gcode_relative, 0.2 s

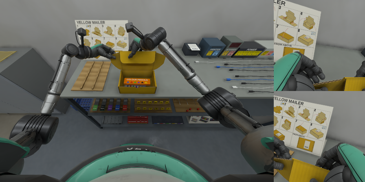R 594 39 1056, 12 51 -85, 99 -1 13, 16, tips 18 29 123, 21 60 125, 4 61 124, -12 63 122, -27 60 109. L 608 140 1040, 8 -82 -57, -100 -9 -1, 15, tips 15 -32 124, 21 -62 126, 4 -61 125, -12 -62 122, -27 -64 110. Base. Head 0 50. Camera 101 0 1360, 60 0 -80, 0 -100 0

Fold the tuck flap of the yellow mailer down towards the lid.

T1 G91 G1 X0.0 Y0.0 Z0.0 A0.0 B0.0 C0.0 S21.2
T1 M100 (thumb) -0.1 -2.9 0.7
T1 M100 (index) -0.9 1.0 0.4
T1 M100 (middle) 0.0 1.4 0.4
T2 G91 G1 X0.0 Y0.0 Z0.0 A0.0 B0.0 C0.0 S14.4
